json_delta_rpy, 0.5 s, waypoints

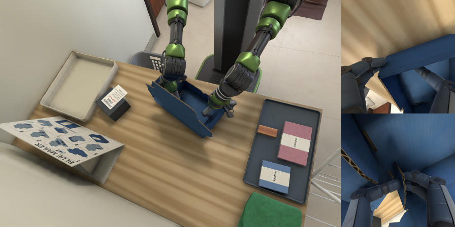R 538 -100 30, 38 11 -92, 47 83 30, 0, tips 0 -3 122, 12 10 131, -12 10 130. L 512 119 39, 0 0 -100, 75 -66 1, 61, tips 0 41 137, 12 -31 131, -12 -43 146. Base. Camera 856 230 884, -28 -33 -90, -43 88 -19

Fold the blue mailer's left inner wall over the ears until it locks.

{"right": {"position": {"x": -2.3, "y": 0.5, "z": -12.6}, "rotation": {"roll": -0.1, "pitch": 0.7, "yaw": 0.4}, "thumb": {"thumb_x": 0.0, "thumb_y": 12.7, "thumb_z": -6.4}, "index": {"index_x": 0.0, "index_y": -18.4, "index_z": -11.3}, "middle": {"middle_x": 0.0, "middle_y": -17.9, "middle_z": -10.1}}, "left": {"position": {"x": -5.9, "y": 5.6, "z": -3.7}, "rotation": {"roll": 0.0, "pitch": -0.1, "yaw": -6.0}, "grip": 0.29, "thumb": {"thumb_x": 0.0, "thumb_y": -11.6, "thumb_z": -7.2}, "index": {"index_x": 0.0, "index_y": 8.5, "index_z": -0.1}, "middle": {"middle_x": 0.0, "middle_y": -0.3, "middle_z": 0.0}}, "base": {"forward": -0.1, "left": 0.2, "turn_left": 0.0}}
